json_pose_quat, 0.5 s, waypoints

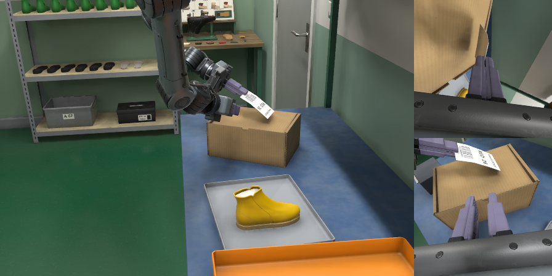R 344 -254 206, 66 61 -44, 68 -74 0, 18. L 426 -100 203, 70 -53 -47, 38 -29 88, 0. Base. Camera 0 -1460 653, 20 90 -39, 97 -23 -4
{"right": {"position": [0.344, -0.254, 0.206], "rotation": [0.192, -0.790, -0.308, -0.494], "gripper": 0.018}, "left": {"position": [0.426, -0.100, 0.203], "rotation": [0.460, 0.768, 0.382, 0.230], "gripper": 0.000}, "base": [0.000, 0.000, 0.000]}

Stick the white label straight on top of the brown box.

{"right": {"position": [0.343, -0.254, 0.206]}, "left": {"position": [0.413, -0.091, 0.154], "rotation": [0.460, 0.767, 0.383, 0.230]}}
